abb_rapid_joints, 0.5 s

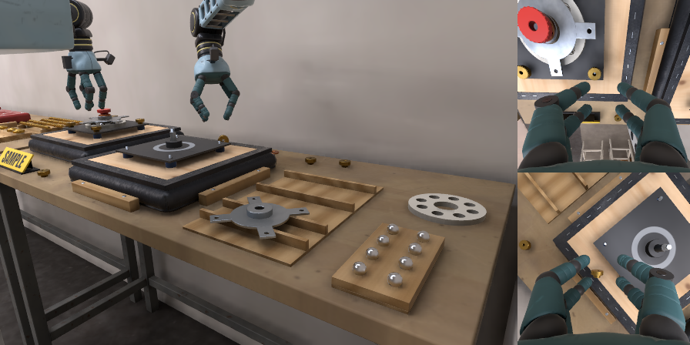R joints 86 8 -101 69 94 -100 -79, 458 -60 131, -24 -30 -92, -78 63 0, 36, tips 18 -26 131, 19 26 131, -19 26 131, -19 -26 131. L joints 65 83 -76 133 -100 84 -40, 346 294 148, 0 0 -100, 0 -100 0, 36, tips 18 26 131, 19 -26 131, -19 -26 131, -19 26 131. Torso joints 738. Base. Camera -182 -669 255, 76 58 -30, 60 -80 -3
T_ROB_R: MoveAbsJ [85.6,7.6,-100.8,69.0,94.2,-99.9,-79.4], vmax, fine, tool0;
T_ROB_R: g_MoveTo 35.9;
T_ROB_R: Set_thumb [18.4,-26.0,130.8];
T_ROB_R: Set_index [18.6,26.1,130.7];
T_ROB_R: Set_middle [-18.6,25.9,130.9];
T_ROB_R: Set_ring [-18.6,-25.8,130.9];
T_ROB_L: MoveAbsJ [64.9,83.1,-76.0,132.8,-99.7,84.2,-40.2], vmax, fine, tool0;
T_ROB_L: g_MoveTo 35.6;
T_ROB_L: Set_thumb [18.5,25.8,131.2];
T_ROB_L: Set_index [18.6,-26.0,131.2];
T_ROB_L: Set_middle [-18.6,-25.6,131.1];
T_ROB_L: Set_ring [-18.6,25.8,131.1];
Set_torso [737.5];
Set_base [0.0,0.0,0.0];

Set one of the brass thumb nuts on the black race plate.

T_ROB_R: MoveAbsJ [81.9,4.7,-102.4,59.9,93.3,-99.9,-80.8], vmax, fine, tool0;
T_ROB_R: g_MoveTo 36.1;
T_ROB_R: Set_thumb [18.4,-26.5,130.8];
T_ROB_R: Set_index [18.6,25.7,130.6];
T_ROB_R: Set_middle [-18.6,25.6,130.8];
T_ROB_R: Set_ring [-18.6,-25.9,130.9];
T_ROB_L: Set_index [18.6,-25.6,131.1];
T_ROB_L: Set_middle [-18.6,-25.9,131.4];
T_ROB_L: Set_ring [-18.6,25.4,130.5];
Set_base [0.0,-0.1,0.0];
